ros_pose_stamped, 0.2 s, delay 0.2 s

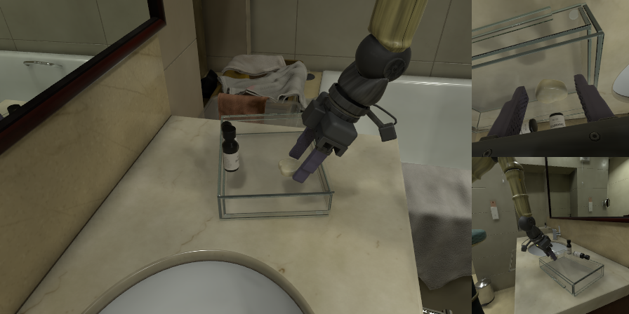R 456 310 77, 26 42 -87, -85 53 0, 58. Camera 40 663 486, 71 -39 -59, -50 -86 -4
pose: {position: {x: 0.4558, y: 0.3105, z: 0.0769}, orientation: {x: -0.470, y: 0.844, z: 0.124, w: 0.226}}
gripper: {position: 0.0582}

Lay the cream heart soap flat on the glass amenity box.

pose: {position: {x: 0.4656, y: 0.3224, z: 0.0772}, orientation: {x: -0.471, y: 0.844, z: 0.125, w: 0.226}}
